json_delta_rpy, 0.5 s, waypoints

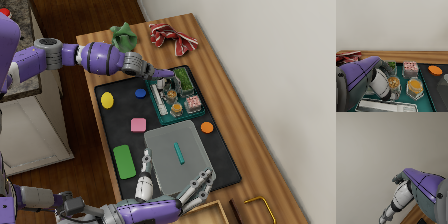R 461 -208 1378, 65 75 -13, 76 -64 7, 96, tips 15 -12 123, 21 106 124, 4 106 125, -13 107 122. L 631 254 909, 19 -45 -87, -92 -39 0, 46, tips 15 -16 124, 24 -77 125, 7 -78 125, -10 -40 65. Base. Camera 361 -394 1897, 20 49 -85, 95 -32 4

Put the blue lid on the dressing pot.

{"right": {"position": {"x": 0.2, "y": -0.2, "z": -0.2}}, "left": {"position": {"x": -26.6, "y": 13.8, "z": 39.4}, "rotation": {"roll": 5.1, "pitch": 4.5, "yaw": 11.6}, "grip": 0.55, "thumb": {"thumb_x": 0.0, "thumb_y": 3.0, "thumb_z": 0.0}, "index": {"index_x": -1.0, "index_y": -3.5, "index_z": 0.0}, "middle": {"middle_x": 0.0, "middle_y": -3.0, "middle_z": 0.0}, "ring": {"ring_x": 0.0, "ring_y": 0.0, "ring_z": 0.6}}}
